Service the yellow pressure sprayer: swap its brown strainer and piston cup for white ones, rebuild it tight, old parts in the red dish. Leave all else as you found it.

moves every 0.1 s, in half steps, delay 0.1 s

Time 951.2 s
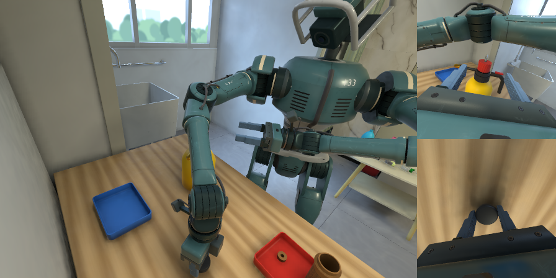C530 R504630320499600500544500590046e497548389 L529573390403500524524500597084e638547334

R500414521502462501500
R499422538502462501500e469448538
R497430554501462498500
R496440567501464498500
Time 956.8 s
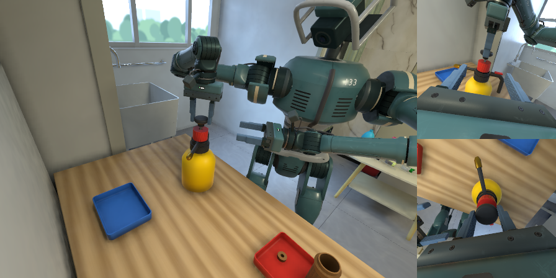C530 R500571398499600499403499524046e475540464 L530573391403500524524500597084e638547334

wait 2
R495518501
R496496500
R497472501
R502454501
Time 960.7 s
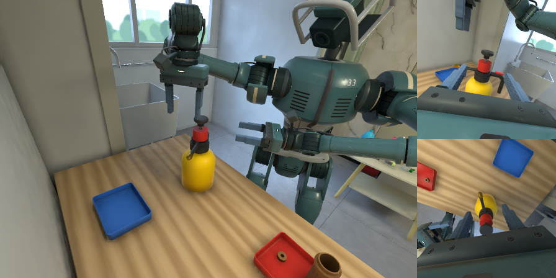C530 R486555374500600501403500524066e475527442 L529573390403500524524500597084e638547334

hold
hold
hold
hold
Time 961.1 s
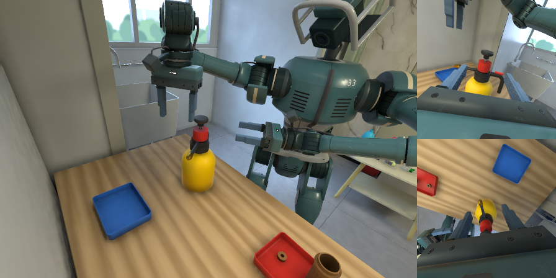C530 R484555369500600501403499524066e475526438 L529573390403500524524500597084e638547334

hold
hold
hold
hold
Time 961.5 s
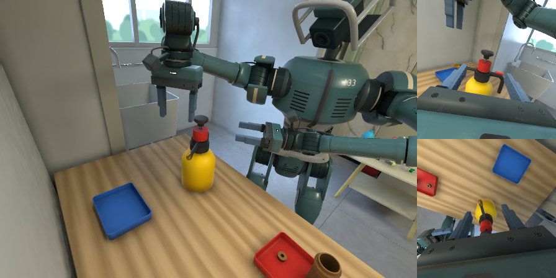C530 R484555369500600500403499524066e475526438 L529573390403500524524500597084e638547334

hold
hold
hold
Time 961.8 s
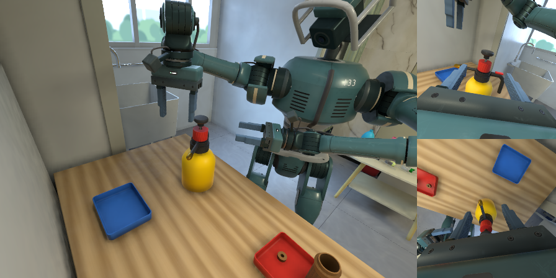C530 R484555369500600500403499524066e475526438 L529573390403500524524500597084e638547334

hold
hold
hold
hold
hold
hold
hold
hold
hold
hold
hold
R498500499
done
